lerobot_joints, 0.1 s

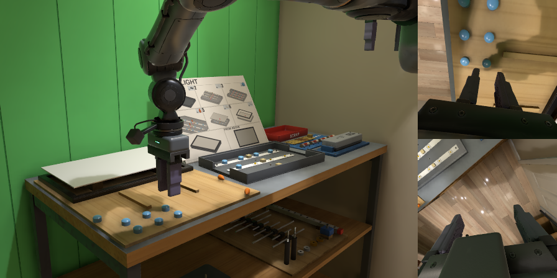R joints 149 20 -114 128 -52 43 -159, 318 -54 369, 0 0 -100, 0 -100 0, 94. L joints 87 107 -111 109 -67 -7 21, 232 582 57, 0 0 -100, 94 35 0, 30. Torso joints 603. Base. Camera -516 736 342, 93 -31 -22, -31 -95 0
{"right_j1.pos": 149.4, "right_j2.pos": 19.6, "right_j3.pos": -113.8, "right_j4.pos": 127.8, "right_j5.pos": -52.2, "right_j6.pos": 42.6, "right_j7.pos": -159.0, "right_grip.pos": 100, "left_j1.pos": 87.1, "left_j2.pos": 106.6, "left_j3.pos": -111.2, "left_j4.pos": 109.2, "left_j5.pos": -66.8, "left_j6.pos": -6.7, "left_j7.pos": 21.4, "left_grip.pos": 32, "t1.pos": 602.6, "forward.pos": 0.0, "left.pos": 0.0, "turn_left.pos": 0.0}

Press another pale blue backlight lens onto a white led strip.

{"right_j1.pos": 149.5, "right_j2.pos": 19.5, "right_j3.pos": -113.8, "right_j4.pos": 127.8, "right_j5.pos": -52.2, "right_j6.pos": 42.6, "right_j7.pos": -159.0, "right_grip.pos": 100, "left_j1.pos": 86.1, "left_j2.pos": 107.5, "left_j3.pos": -111.9, "left_j4.pos": 107.8, "left_j5.pos": -65.0, "left_j6.pos": -6.5, "left_j7.pos": 19.1, "left_grip.pos": 32, "t1.pos": 602.6, "forward.pos": 0.0, "left.pos": -0.1, "turn_left.pos": 0.0}
